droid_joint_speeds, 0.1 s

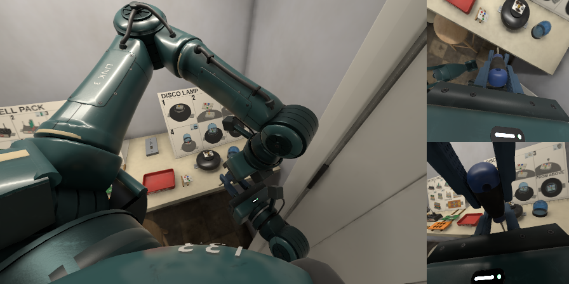R joints 6 9 -50 119 36 -28 -22, 344 154 140, 41 91 0, 91 -41 0, 27. L joints 119 23 -108 127 102 -94 -17, 333 129 186, 17 38 -91, 92 -40 0, 32. Torso joints 408. Base. Head 33 40. Camera 100 47 495, 64 42 -64, 55 -83 0

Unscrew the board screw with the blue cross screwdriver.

[0.00, 0.00, 0.00, 0.00, 0.00, 0.00, 0.00, 1.00, 0.00, 0.02, 0.00, 0.02, -0.02, 0.01, 0.00, 1.00, 0.000, 0.000, 0.000, 0.00, 0.00, 0.00]
